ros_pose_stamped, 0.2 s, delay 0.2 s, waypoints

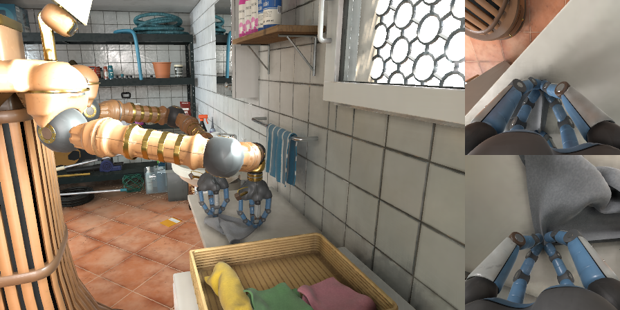R 698 -113 21, 0 0 -100, 19 98 0, 8, tips 0 -12 179, 18 1 177, 1 16 177, -14 2 179. L 570 40 21, 0 0 -100, 3 100 0, 6, tips 0 5 179, 11 -3 179, -1 -21 178, -19 -1 178. Base. Camera 253 -1242 611, 29 92 -25, 95 -30 -1
right_pose: {position: {x: 0.6979, y: -0.1134, z: 0.0212}, orientation: {x: -0.094, y: -0.996, z: -0.001, w: 0.001}}
right_gripper: {position: 0.0081}
right_thumb: {thumb_x: 0.0000, thumb_y: -0.0117, thumb_z: 0.1788}
right_index: {index_x: 0.0175, index_y: 0.0009, index_z: 0.1774}
right_middle: {middle_x: 0.0011, middle_y: 0.0160, middle_z: 0.1774}
right_ring: {ring_x: -0.0142, ring_y: 0.0020, ring_z: 0.1794}
left_pose: {position: {x: 0.5700, y: 0.0405, z: 0.0206}, orientation: {x: -0.014, y: -1.000, z: 0.000, w: 0.000}}
left_gripper: {position: 0.0064}
left_thumb: {thumb_x: 0.0000, thumb_y: 0.0048, thumb_z: 0.1788}
left_index: {index_x: 0.0113, index_y: -0.0029, index_z: 0.1793}
left_middle: {middle_x: -0.0005, middle_y: -0.0211, middle_z: 0.1776}
left_ring: {ring_x: -0.0189, ring_y: -0.0009, ring_z: 0.1776}
base: {forward: 0.0000, left: 0.0000, turn_left: 0.000}

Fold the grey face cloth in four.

right_pose: {position: {x: 0.6947, y: -0.1103, z: 0.0172}, orientation: {x: -0.099, y: -0.995, z: 0.001, w: 0.001}}
right_gripper: {position: 0.0000}
right_thumb: {thumb_x: 0.0000, thumb_y: 0.0007, thumb_z: 0.1716}
right_index: {index_x: 0.0029, index_y: 0.0002, index_z: 0.1692}
right_middle: {middle_x: 0.0000, middle_y: 0.0012, middle_z: 0.1691}
right_ring: {ring_x: 0.0059, ring_y: 0.0000, ring_z: 0.1679}
left_pose: {position: {x: 0.5732, y: 0.0373, z: 0.0186}, orientation: {x: -0.014, y: -1.000, z: -0.002, w: 0.000}}
left_gripper: {position: 0.0000}
left_thumb: {thumb_x: 0.0000, thumb_y: -0.0082, thumb_z: 0.1705}
left_index: {index_x: -0.0095, index_y: -0.0002, index_z: 0.1670}
left_middle: {middle_x: -0.0002, middle_y: -0.0055, middle_z: 0.1695}
left_ring: {ring_x: -0.0022, ring_y: 0.0003, ring_z: 0.1686}
base: {forward: -0.0002, left: 0.0003, turn_left: 0.001}
